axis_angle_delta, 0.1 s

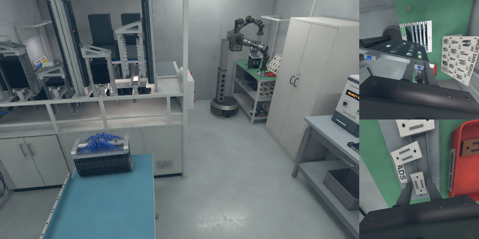R 481 -356 29, 0 0 -100, 100 10 0, 38. L 507 50 525, 0 0 -100, 95 -31 0, 23. Base. Camera -1267 -3736 1252, 8 86 -51, 99 -10 -1

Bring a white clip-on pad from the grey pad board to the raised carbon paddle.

right position: 0.0 0.0 0.0; gripper: 0.0
left position: 0.0 0.0 0.1; rotation: 0.37 0.93 0.01 0.2; gripper: 0.0
base: 0.0 0.0 0.0
